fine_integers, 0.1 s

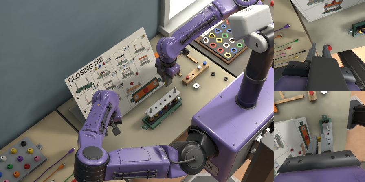R 436 -64 150, 0 0 -100, -100 0 0, 14. L 429 263 132, 0 0 -100, -50 -87 0, 26. Base. Camera -234 704 1496, 43 -39 -81, -69 -72 -2
43582,-6377,15002,22188,-22216,46,1445,42890,26318,13183,30354,-8093,-25,2620,0,0,0

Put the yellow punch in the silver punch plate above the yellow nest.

40709,1172,15089,22230,-22251,-37,0,42879,26336,13162,30343,-8090,-23,2620,-8,0,0
